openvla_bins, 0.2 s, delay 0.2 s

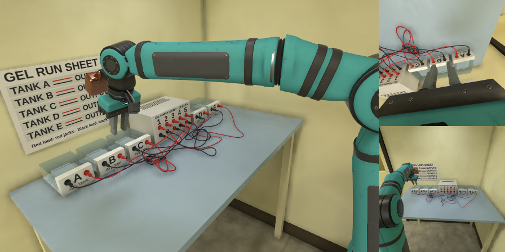R -217 7 721, -22 77 60, -64 35 -68, 25. Camera 505, -7 -92 -40

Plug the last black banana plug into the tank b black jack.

128 128 128 128 128 128 57
